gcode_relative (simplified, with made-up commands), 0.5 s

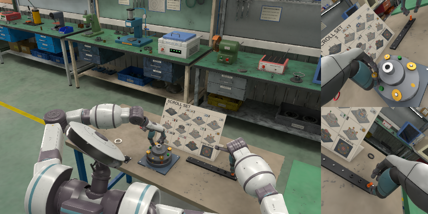R 664 -521 79, 0 0 -100, 97 -24 0, 28, tips 21 34 153, 33 82 154, 9 82 154. L 735 -48 90, -1 0 -100, -71 70 1, 21, tips 26 -38 152, 34 -80 154, 7 -78 153. Base. Camera -525 -457 1104, 83 25 -50, 29 -96 0

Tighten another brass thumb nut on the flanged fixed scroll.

T1 G91 G1 X0.0 Y0.0 Z0.0 A0.0 B0.0 C0.0 S28.1
T2 G91 G1 X0.5 Y-0.1 Z0.0 A-0.3 B-0.2 C16.1 S20.2
T2 M100 (thumb) 0.3 -0.7 1.2
T2 M100 (middle) -0.1 1.6 0.8
